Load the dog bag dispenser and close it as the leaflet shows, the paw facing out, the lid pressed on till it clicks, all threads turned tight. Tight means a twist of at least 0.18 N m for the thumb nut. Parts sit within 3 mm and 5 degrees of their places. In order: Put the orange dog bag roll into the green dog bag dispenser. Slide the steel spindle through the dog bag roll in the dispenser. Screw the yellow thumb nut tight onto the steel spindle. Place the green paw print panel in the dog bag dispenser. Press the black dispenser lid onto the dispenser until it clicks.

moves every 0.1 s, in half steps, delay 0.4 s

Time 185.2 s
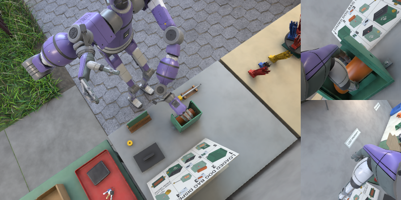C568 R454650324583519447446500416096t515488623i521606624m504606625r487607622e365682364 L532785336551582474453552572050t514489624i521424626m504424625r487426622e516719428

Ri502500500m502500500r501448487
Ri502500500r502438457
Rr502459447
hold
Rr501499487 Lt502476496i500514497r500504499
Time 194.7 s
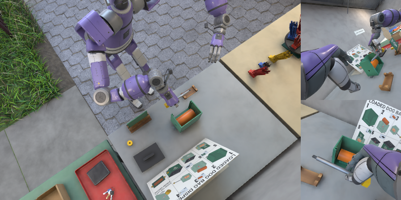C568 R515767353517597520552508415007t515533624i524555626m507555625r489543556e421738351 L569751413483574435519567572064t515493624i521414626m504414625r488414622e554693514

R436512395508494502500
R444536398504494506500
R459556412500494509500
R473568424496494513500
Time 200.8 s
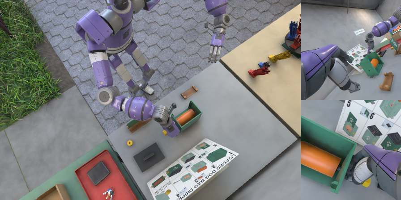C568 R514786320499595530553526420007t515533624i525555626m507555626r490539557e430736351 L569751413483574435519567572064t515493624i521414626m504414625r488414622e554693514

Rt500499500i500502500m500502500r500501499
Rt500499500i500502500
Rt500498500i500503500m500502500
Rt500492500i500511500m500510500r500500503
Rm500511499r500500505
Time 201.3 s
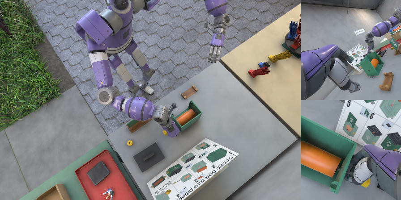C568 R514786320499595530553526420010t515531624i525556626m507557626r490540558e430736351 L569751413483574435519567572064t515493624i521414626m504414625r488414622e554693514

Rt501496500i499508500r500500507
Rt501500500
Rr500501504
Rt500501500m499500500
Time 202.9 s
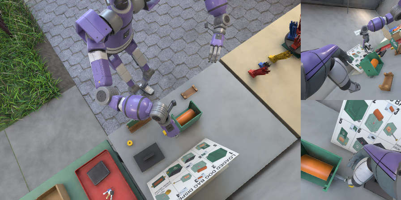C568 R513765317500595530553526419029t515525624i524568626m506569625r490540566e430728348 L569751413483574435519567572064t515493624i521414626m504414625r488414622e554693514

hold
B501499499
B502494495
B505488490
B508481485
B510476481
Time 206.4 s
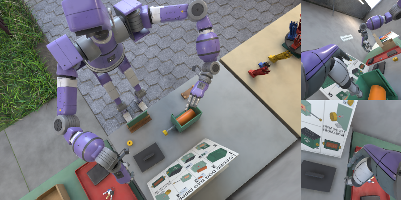C568 R458760262507595529532526409029t515525624i524568626m506569625r490540566e385726310 L535751342468574441536567565069t515509624i516396624m506454590r489457589e544693443

hold
hold
L479496491503498513500t500495501i500505501
L455492480506494528500t500490501i500511501
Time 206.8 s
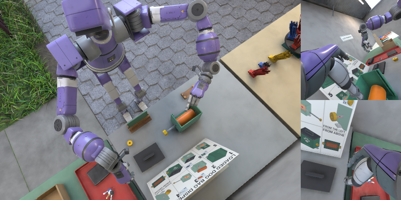C568 R458760262507595529532526409029t515525624i524568626m506569625r490540566e385726310 L535751342468574441536567565071t515512623i515396624m506456575r490461568e544693443

L433488470511492542500t500488501i500512501
L421484468515492551500t500487500i500508499e501518486
L411482469521492560500t500488500i500509499e501522486
L402480469526492567500t500488500i500511500e501522480
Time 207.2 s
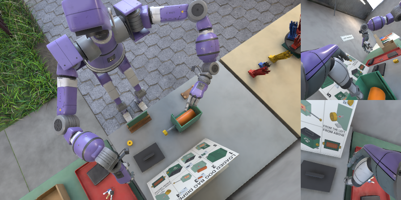C568 R458760262507595529532526409029t515525624i524568626m506569625r490540566e385726310 L532750341464573442531568566066t515509624i515400626m506456574r490460566e544693443

L400478473529494570500t500498500i500502500e499516469
L401478477531498571500t500493500i500506500m500500499
L410478481531498569500t500499500i500502500m501500500
L415478487534500567500t500496500i500505500m500500501
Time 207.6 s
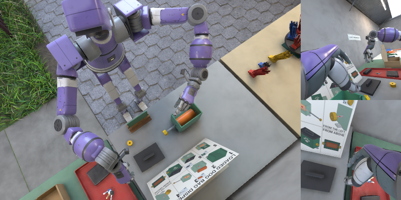C568 R458760262506595529532526409029t515525624i524568626m506569625r490540566e385726310 L515747334442562447501565576043t515493624i515414625m506456574r490460566e544696440

L416478489537502570500t500497500i500503500m500500501
L420478490538502568500t500499500i500502500
L426480491538504566500t501491499i501510499m500500498r500500499e494512466
L430480492539504564500t500499500i500501500m500500499r500500501e492508463
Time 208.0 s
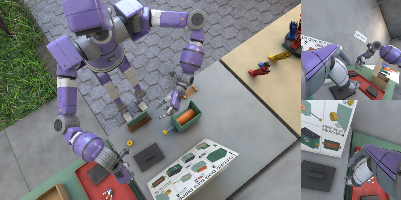C568 R458760262507595529532526409029t515525624i524568626m506569625r490540566e385726310 L494741330417536457471539588035t515488624i515420625m507456574r490460566e544700434

L434482493543506565500t500494499i500505499r501500500
L438484492543506563500t499502500i499496500m500500501r500500501
L443484491543504563500i500497500
L445488491543504563500e489518467
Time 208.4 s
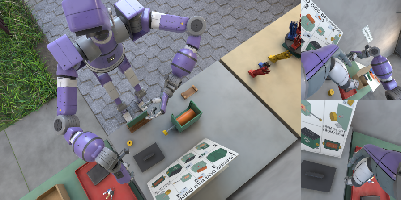C568 R458760262507595529532526409029t515525624i524568626m506569625r490540566e385726310 L477735328407503465464498593026t515482624i515427625m506456574r490460565e543703427

L451492491543504561500e487516466
L452492487545504564500e485518466
L457496484545504562500e485522468
L461500483546502560500
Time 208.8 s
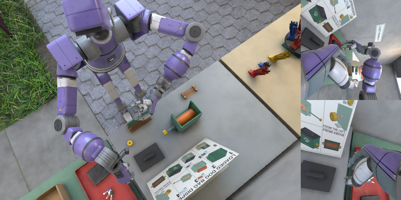C568 R458760262507595529532526409029t515525624i524568626m506569625r490540566e385726310 L465731326412470463479456587028t515483624i515424625m506457574r490460566e541706420

L461506483550500561500
L463508481548500558500
L466514478548498558500
L468518476550496559500e477520466
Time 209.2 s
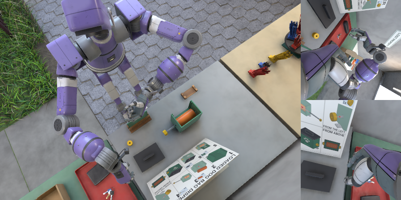C568 R458760262507595529532526409029t515525624i524568626m506569625r490540566e385726310 L456729323430447452509427568028t515483624i515423625m506456574r490460566e538710413

L467524474552494559500e476518464
L469528474551492555500e473520465
L471536475553490555500e473526467
L473538475553488555500e471524467
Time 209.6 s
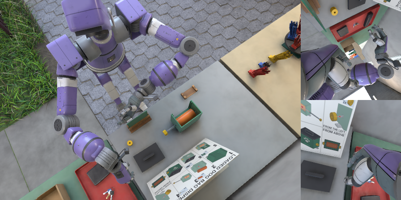C568 R458760262507595529532526409029t515525624i524568626m506569625r490540566e385726310 L449731317455442432543419541028t515483624i515423625m506456574r490460566e534716407

L473544473553484555500e466526468
L473548473552480551500
L474554478552476551500
L478560479552474549500
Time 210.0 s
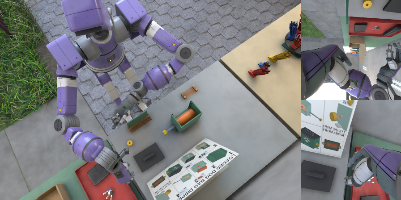C568 R458761262506595529532526409029t515525624i524568626m506569625r490540566e385726310 L444738311481459411573433516028t515483624i515423625m506456574r490460566e529721400

L480564481552468549500
L482564481551464547500
L485568486549460544500e450540478
L489568487546456541500
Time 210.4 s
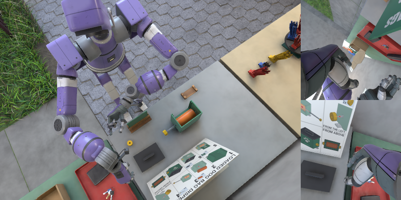C568 R458760262507595530532526409029t515525624i524568626m506569625r490540566e385726310 L440749306506492401591461509028t515483624i515423625m506456574r490460566e522727393

L494566490542450538500
L499562494539446536500
L503556497532444530500
L507548497525444524500e440534492
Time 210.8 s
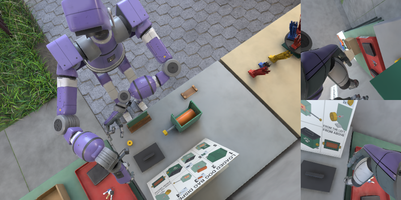C568 R458761262506595529532526409029t515525624i524568626m506569625r490540566e385726310 L437765302528532410596487525028t515483624i515423625m506456574r490460566e512735389

L510540500520446519500e447520488
L512530501515450514500e453514491
L512522501510456510500e456516496
L512516501504460509500e462514497
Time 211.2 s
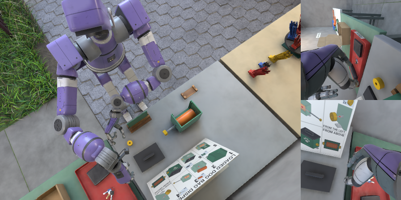C568 R458760262507595529532526409029t515525624i524568626m506569625r490540566e385726310 L438779302546562437581499558028t515483624i515423625m506456574r490460566e499746387

L512512501503468507500
L510506500501474504500
L506504499500484502500
hold
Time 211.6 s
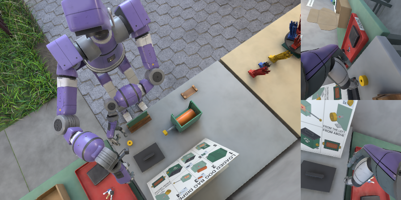C568 R458760262507595529532526409029t515525624i524568626m506569625r490540566e385726310 L441785303557573462556499583028t515483624i515423625m506456574r490460566e489750385

hold
hold
Rt500499500i500502500m500499500
Rt500491502i499511502m500492496
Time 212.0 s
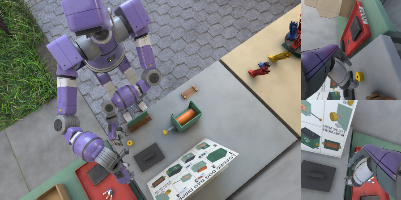C568 R458760262507595529532526409029t515525624i524568626m506569625r490540566e385726310 L443787304560575471543500590028t515483624i515423625m506456574r490460566e484752385

Rt500478502i497524502m499481479
Rt500469499i495529499m500476460
Rt500472497i494525496m501485459
Ri494514496m501495473
hold
Rm500500496
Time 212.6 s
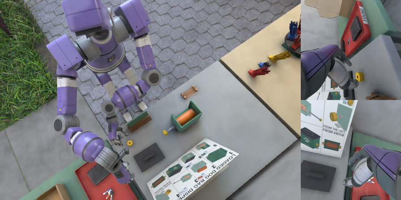C568 R458760262507595529532526409039t515515626i523581628m505558618r490540566e385726310 L443787304560574471543500590028t515483624i515423625m506456574r490460566e484752385

hold
Rt500510502i500495502 L507506497
Rt500516502i500489502 L516518493500500498500
Rt500515501i500489501 L523528489
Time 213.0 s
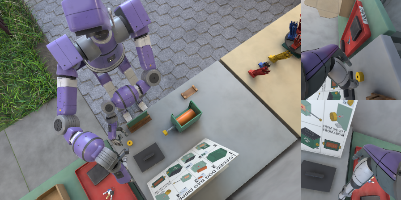C568 R458760262507595529532526409071t515488623i516606624m506543576r490540566e385726310 L443787304560574471543500590028t515483624i515423625m506456574r490460566e484752385

Rt500510500i500488500 L525532487
Rt500509500i500489500 L525530489
Rt500512500i500488500 L520524492
Rt500510500i500488500 L512516494
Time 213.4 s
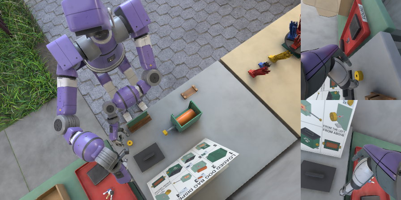C568 R458760262507595529532526409055t515500625i515597626m506543574r490540566e385726310 L445789303561574471543500590028t515483624i515423625m506456574r490460566e484752385

Rt500502500i500498500 L505508497
Rt500507499i500492499m500500498r500500498
Rt500501500i500497500m500501500r501500500
Rt500500499i500498500
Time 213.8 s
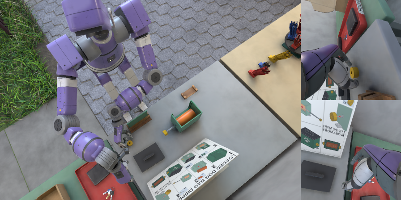C568 R458760262507595529532526409035t515513625i515582626m506543574r490540566e385726310 L449794301561574471543500590028t515483624i515423625m506456574r490460566e486753387

Rt500499500i500501500m500500501r500500501 Lt500495500i500504500
hold
Li500504500
Lt500496500i500504500
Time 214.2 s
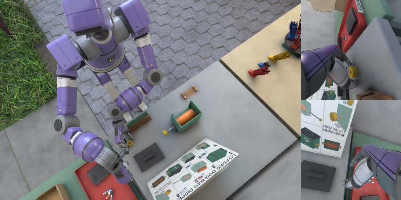C568 R458760262507595529532526409027t515518625i515576625m506544573r490540565e385726310 L450795300561574471543500590028t515483624i515423625m506456574r490460566e486753387

Li500504500
Lt500497500
Lt500497500i499504500
Lt500497500
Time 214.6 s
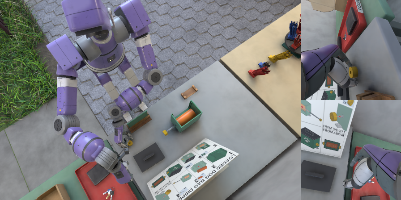C568 R458760262507595529532526409028t515517624i515576625m506544574r490540566e385726310 L450795300561574471543500590022t515479624i515427625m506457574r490460566e486753387

Lt500501500i499500500
Lt500494499i501506499m500500499r500500499
Lt501488497i502512497m500500497r500500497
Lt502483496i503516496
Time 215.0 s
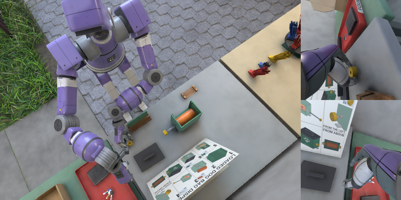C568 R458760262507595529532526409028t515517624i515576625m506544574r490540566e385726310 L450795300561574471543500590017t515476624i515431625m506457574r490460566e486753387

R506504508502500498500 L500486500m500500497r500500497
R520512521507500495500 L502462498502498502500t501484496i502517495m500500497r500500497e511484488
R535520535512502494500 L509436498502494511500m500500497e530460476
R547526546516502493500 L519418498501488523500m500500497r500500497e550438470
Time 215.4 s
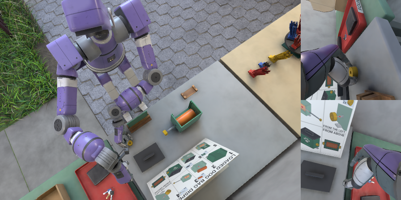C568 R458760262507595529532526409028t515517624i515576625m506544574r490540566e385726310 L450795300561574471543500590015t515474624i515432625m506456572r490460564e486753387

R557530556520502492500 L536406504501482533500m500500497e570428479
R567536567525504489500 L556398515501478541500m500500497r500499497e580444502
R572540572530502486500 L574396525500478545500e587468530
R574542572531500482500 L588402535499482549500m500500497r500499498
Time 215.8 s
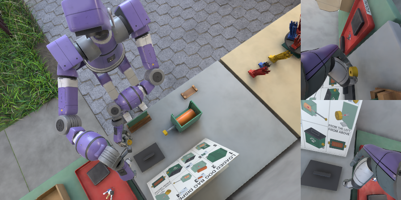C568 R463763267510593535532530410028t515517624i515576625m506544574r490540566e387728311 L450786300558577473540502591015t515474624i515432625m507456569r490460561e489749384

R572542570534500479500 L597412543499484549500
R567538565532500479500 L604422546499484549500m500499498r500499498e578508579
R559534557529498480500 L605434551501486548500
R552532551527498482500 L611444554501488548500
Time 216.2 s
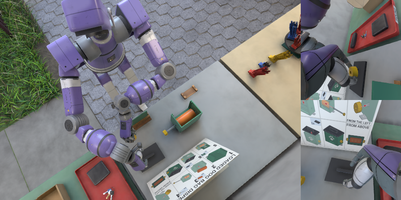C568 R477770281517584552534544417028t515517624i515576625m506544574r490540566e394733313 L461766304536591479525512596015t515474624i515432625m507456565r490459558e504738385

R547528546524498483500 L614450557501488548500
R540528542520500486500 L618460560503488548500
R529524535517500489500 L614470559506488546500
R520522529514500491500 L615480561508488545500
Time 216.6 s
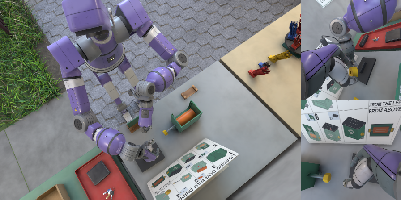C568 R490777295527567569542556429028t515517624i515576625m506544574r490540566e402741318 L481750314505598481510518598015t515474624i515432625m507456563r490458556e521739400

R514514520510500494500 L617492562509488543500
R506508510 L615506561511486542500
L613520561514484538500
L612534558516482537500
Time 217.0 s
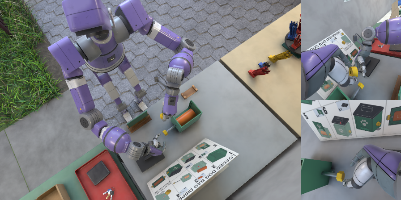C568 R498782304533554578548562437028t515517624i515576625m506544574r490540566e407746323 L504742327473595482495517598015t515474624i515432625m507455563r490458556e532738421

L608546556517480535500
R500500500 L606560555518478531500
L599574551518478527500
L591582543519476523500
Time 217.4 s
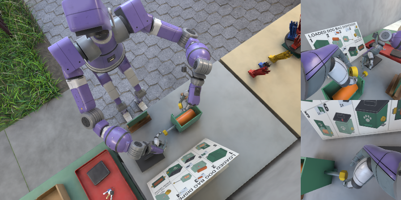C568 R499784306534551579549562439028t515517624i515576625m506544574r490540566e408747324 L527744340449584485481506598015t515474624i515432625m507455563r490458556e536736437

L580588537518474521500
L567590528519474517500
L549590517517476514500
L532586505516478512500
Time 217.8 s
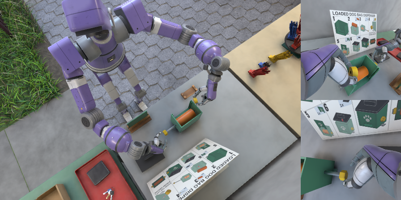C568 R499784306534551579549562439028t515517624i515576625m506544574r490540566e408747324 L548757352433573485467489594015t515474624i515432625m507455563r490458556e536736444

L512576494514480509500
L488558481513484507500e492512490
L473540473509488506500t500484496r500499500
L469520474505492505500
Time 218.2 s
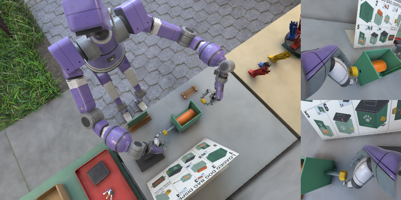C568 R499784306534551579549562439028t515517624i515576625m506544574r490540566e408747324 L560775357427566481453472584015t515474624i515432625m507455563r490458556e534739442

L475508482502496502500
L486502491
hold
hold
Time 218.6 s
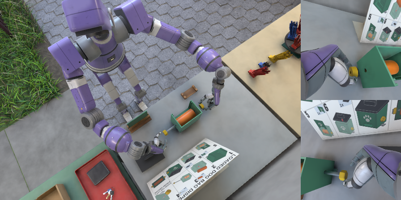C568 R499784306534551579549562439028t515517624i515576625m506544574r490540566e408747324 L558786353425563478447463576015t514474624i515432625m507455563r490457556e533742438

hold
R505510513
R510518527
R513520532
R511514525500502500500
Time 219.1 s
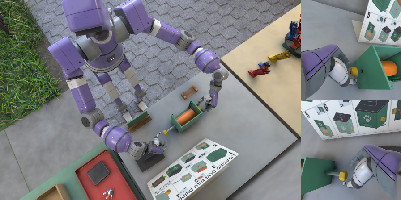C568 R499784306534551579549562439028t515517624i515576625m506544574r490540566e408747324 L555786351425562477446463575015t514474624i515432625m507455563r490457556e532743439

R507508514
hold
hold
hold
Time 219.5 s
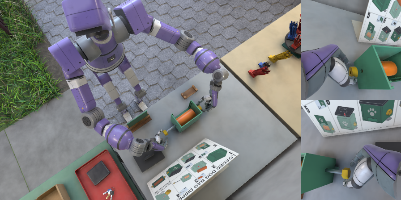C568 R501787311534551579549562439028t515517624i515576625m506544574r490540566e408750326 L555786351425562477446463576015t514474624i515432625m507455563r490457556e532743439

Rt500505500i500496500
hold
Rt500505500i500496500
Rt500504500i500496500
Rt500504500
Rt500504500i500496500
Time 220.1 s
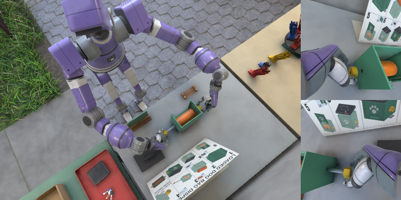C568 R502787312534551579548562439025t515519624i515575625m506544574r490540566e407751327 L555786351425562477446463576015t514474624i515432625m507455563r490457556e532743439

Rt500504500i500496500
Rt500504500
Rt500505500i500496500
Rt500499500i500496500
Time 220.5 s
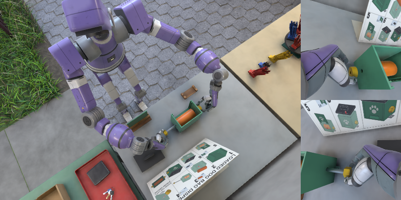C568 R502787312534551579548562439017t515524624i516570625m506543574r490540566e407751327 L555786351425562477446463576015t514474624i515432625m507455563r490457556e532743439

Rt500508498i500493498
Rt502524492i503479493m500500497r500500497
Rt504537484i506467485
Rt505539481i507465482m500500497r500500497
R505498505500500502500t505539482i507464482m500500497r500500497
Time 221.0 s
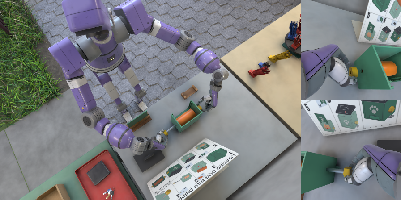C568 R502787312534551579548562439013t515527625i516567626m506543574r490540566e407751327 L555786351425562477446463576015t514474624i515432625m507455563r490457556e532743439

R514494511497500505500m500500497
R525492518494500507500m500500497r500500497
R530494519496500507500t504538482m500500497r500501497
R532496522
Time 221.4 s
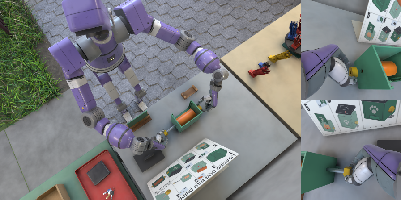C568 R502787312534551579548562439010t515530624i515566625m506544571r490541563e407751327 L555786351425562477446463576015t514474624i515432625m507455563r490457556e532743439

R529498519m500500497r500501497
R521500515 Lt502484496
hold
R503500503498500500500m500501498r500501499
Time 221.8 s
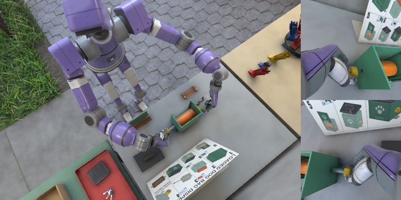C568 R506786315532554578546563437010t515530624i515565625m506544567r490541559e411749327 L555786351425562477446463576015t514474624i515432625m507455563r490457556e532743439

hold
hold
R502502502
R505504505
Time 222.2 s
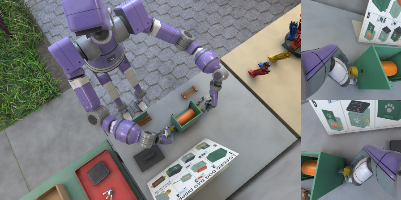C568 R510786318531555578545563437010t515530624i515566625m506544564r490542556e415749328 L555786351425562477446463576015t514474624i515432625m507455563r490457556e532743439

R508504508
R509504506
R507504506
R507504506
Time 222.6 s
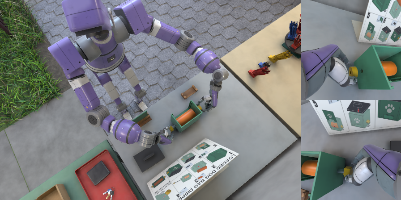C568 R510786318532555577545563437010t515530624i515566625m506545563r490543556e415749328 L555786351425562477446463576015t514474624i515432625m507455563r490457556e532743439

R509506506
R509504506
R510502509
R510500509
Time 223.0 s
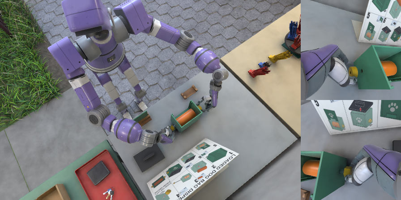C568 R512787319532555577546563437010t515530624i515565625m506545563r490543556e416749329 L555786351425562477446463576015t514474624i515432625m507455563r490457556e532743439

R510500509
R510500509
R508500508
hold
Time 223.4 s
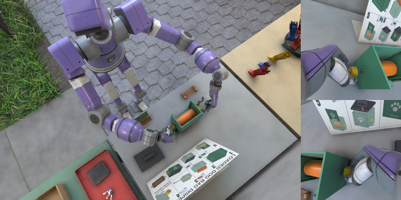C568 R513786320532555577546563437010t515530624i515565625m506545563r490543556e417749329 L555786351425562477446463576015t514474624i515432625m507455563r490457556e532743439

R504500501
R502500500
hold
hold
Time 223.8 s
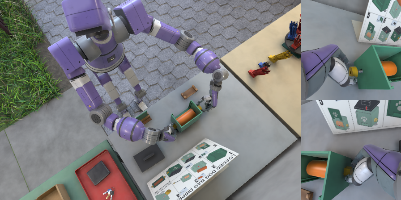C568 R515786322532555577545563437010t515530624i515565625m506545563r490543556e419749330 L555786351425562477446463576015t514474624i515432625m507455563r490457556e532743439

L497502497500498502500
L494504492500496502500
L490504491
L491502494
L493502496
